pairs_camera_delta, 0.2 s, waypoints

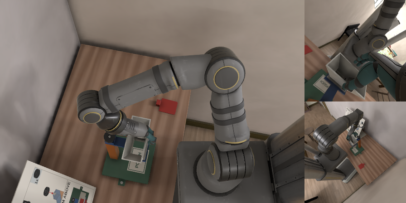R -43 100 918, -3 41 91, 98 21 -6, 64, tips 13 1 105, 18 78 106, 3 78 106. Base. Camera 1166, 3 -40 -91

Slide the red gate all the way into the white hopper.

position x=+10 y=-33 z=-3 rotation rx=+0.4 ry=+3.4 rz=+7.2 grip=-1 thumb thumb_x=+0 thumb_y=+0 thumb_z=+0 index index_x=+0 index_y=+0 index_z=+0 middle middle_x=+0 middle_y=+0 middle_z=+0 | base forward=+0 left=+0 turn_left=+0.0
